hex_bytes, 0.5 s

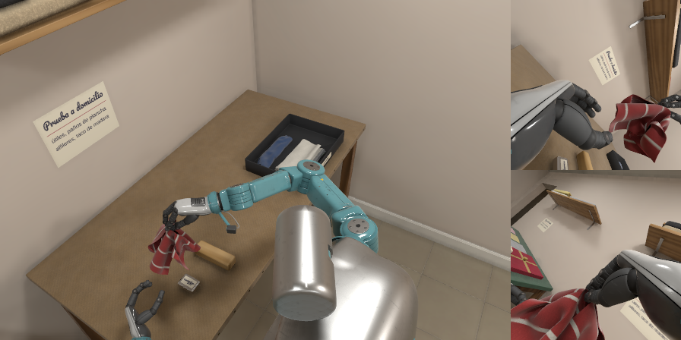R -296 855 702, -70 70 -11, -70 -71 -11, 0, tips 15 37 126, 21 50 126, 4 51 126. L -360 1015 594, 54 -25 81, 84 3 -55, 41, tips 16 -19 124, 21 -75 125, 4 -74 125. Base. Camera 2006, -4 68 74, 100 6 0

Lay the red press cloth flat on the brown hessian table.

800800800800800800FFF8008008008008008008008008007FC7EC8148038827C8955800800800800800800800800800800800800
